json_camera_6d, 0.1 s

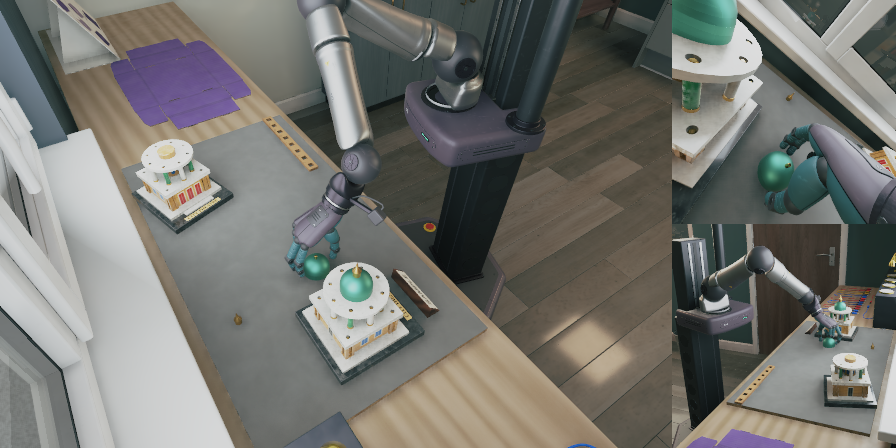R -41 79 968, 1 69 73, -86 37 -34, 64, tips 15 7 125, 24 87 126, 6 84 125, -10 40 66, -21 39 60. Base. Camera 798, -1 -69 -73
{"arm": {"position": [-0.041, 0.079, 0.968], "rotation": [0.503, 0.628, -0.594, -0.864, 0.369, -0.341], "gripper": 0.064, "thumb": [0.015, 0.007, 0.125], "index": [0.024, 0.087, 0.126], "middle": [0.006, 0.084, 0.125], "ring": [-0.010, 0.040, 0.066], "little": [-0.021, 0.039, 0.060]}, "base": [0.000, 0.000, 0.000]}

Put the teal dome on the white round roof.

{"arm": {"position": [-0.041, 0.089, 0.978], "rotation": [0.503, 0.627, -0.595, -0.864, 0.369, -0.342], "gripper": 0.056, "thumb": [0.015, 0.011, 0.125], "index": [0.024, 0.083, 0.126], "middle": [0.006, 0.079, 0.125], "ring": [-0.010, 0.040, 0.066], "little": [-0.021, 0.040, 0.060]}, "base": [0.000, 0.000, 0.000]}
